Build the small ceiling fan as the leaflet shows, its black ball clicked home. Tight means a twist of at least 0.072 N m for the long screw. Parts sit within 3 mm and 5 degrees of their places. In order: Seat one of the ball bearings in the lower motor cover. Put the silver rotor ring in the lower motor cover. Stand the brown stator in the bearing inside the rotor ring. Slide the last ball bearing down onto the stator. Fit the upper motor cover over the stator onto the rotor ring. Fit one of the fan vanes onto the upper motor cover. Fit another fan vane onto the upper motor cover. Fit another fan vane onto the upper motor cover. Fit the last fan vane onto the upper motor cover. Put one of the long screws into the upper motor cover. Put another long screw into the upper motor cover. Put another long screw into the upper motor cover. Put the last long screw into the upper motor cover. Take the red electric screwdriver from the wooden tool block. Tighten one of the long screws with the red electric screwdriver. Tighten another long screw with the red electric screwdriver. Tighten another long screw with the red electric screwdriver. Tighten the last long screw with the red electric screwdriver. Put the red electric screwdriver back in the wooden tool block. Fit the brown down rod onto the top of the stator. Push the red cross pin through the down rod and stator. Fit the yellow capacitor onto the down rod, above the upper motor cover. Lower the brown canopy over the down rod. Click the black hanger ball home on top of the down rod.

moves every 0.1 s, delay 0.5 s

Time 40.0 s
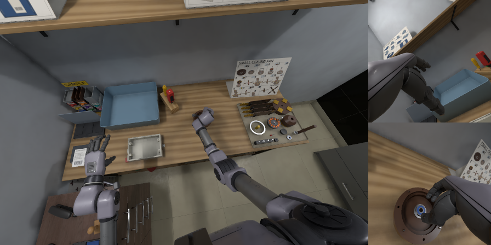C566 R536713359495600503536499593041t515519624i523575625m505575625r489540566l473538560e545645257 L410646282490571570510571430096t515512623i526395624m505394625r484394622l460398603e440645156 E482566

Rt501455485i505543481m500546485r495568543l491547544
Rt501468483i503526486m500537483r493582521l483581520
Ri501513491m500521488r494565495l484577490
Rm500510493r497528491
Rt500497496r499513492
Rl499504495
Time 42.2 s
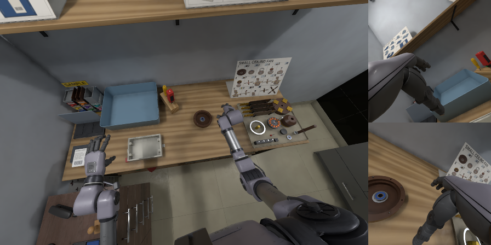C566 R571699352496600501520499598096t515475617i527619616m505621616r482620613l457615593e577649246 L410646282490571570510571430096t515512623i526395624m505394625r484394622l460398603e439644156 E482566

R551500490500493499500
R551500490500493499500
R551501490499493499500
R551506490499493499500t500498499
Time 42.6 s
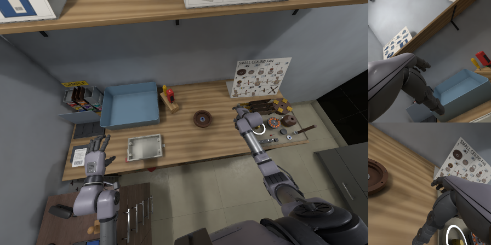C566 R593699348498600501509499600096t515473616i528620616m505621617r482620613l457615593e600642242 L410646282490571570510571430096t515512623i526395624m505394625r484394622l460398603e439644156 E482566

R549512491500493500500
R541522492500494500500
R532529494500496499500
R516529496
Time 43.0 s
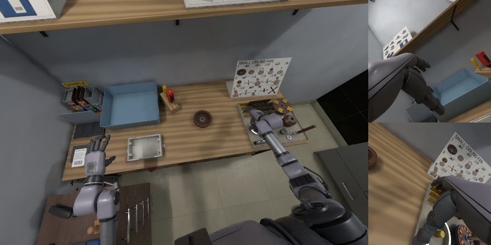C566 R615699344499600501498499600096t515475617i528620616m505621617r482620613l457615593e618630240 L410646282490571570510571430096t515512623i526395624m505394625r484394622l460398603e439644156 E482566

R505523498500499500500
R500513500
hold
R500500500
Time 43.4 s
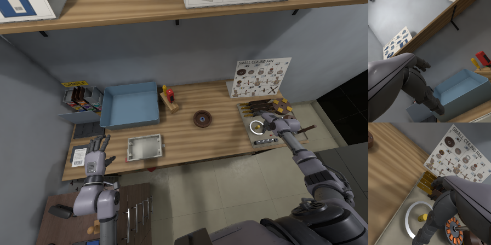C566 R636704340500600500487500599096t515474617i528620616m505621617r482620613l457615593e624622244 L410646282490571570510571430096t515512623i526395624m505394625r484394622l460398603e439644156 E482566

hold
R500502500
R501509501
R500517501
